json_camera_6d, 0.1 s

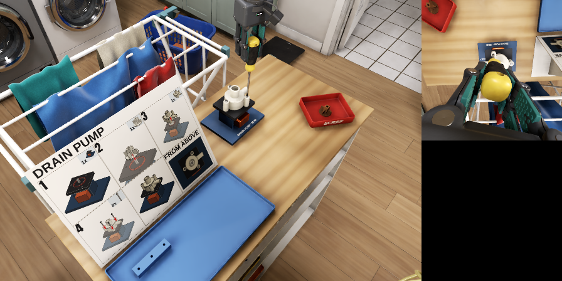R 103 -248 889, 0 62 78, -89 36 -29, 30. Camera 817, 0 -63 -78
{"arm": {"position": [0.103, -0.248, 0.889], "rotation": [0.460, 0.693, -0.555, -0.888, 0.359, -0.287], "gripper": 0.030}}

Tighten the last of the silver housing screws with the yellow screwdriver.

{"arm": {"position": [0.109, -0.246, 0.892], "rotation": [0.200, 0.764, -0.613, -0.980, 0.157, -0.124], "gripper": 0.022}}
